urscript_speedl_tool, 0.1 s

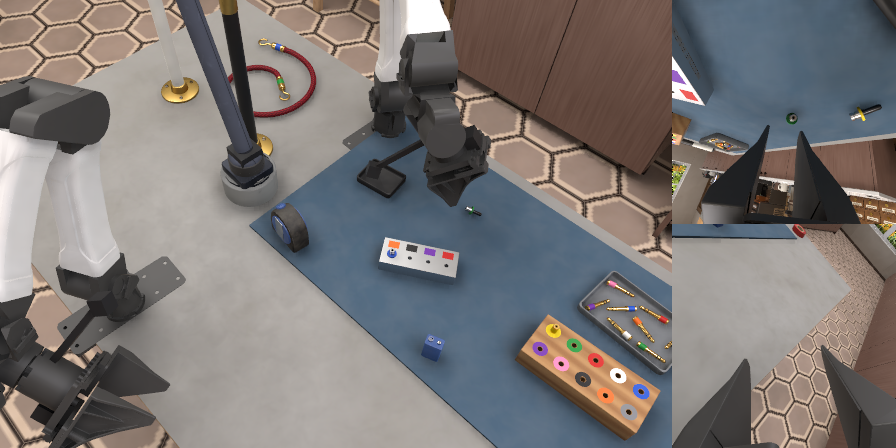R -228 705 245, 81 48 -33, 7 -65 -76, 75. L 198 758 618, 56 81 -19, 24 6 97, 30. Camera 811, 0 81 59, 100 0 0

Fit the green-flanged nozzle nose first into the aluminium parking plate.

speedl(in_tool([0.000, 0.000, 0.000, 0.00, 0.00, 0.00]), a=5) # right
rq_move(0) # right
speedl(in_tool([-0.003, -0.009, 0.016, 0.05, -0.07, 0.00]), a=5) # left
rq_move(151) # left
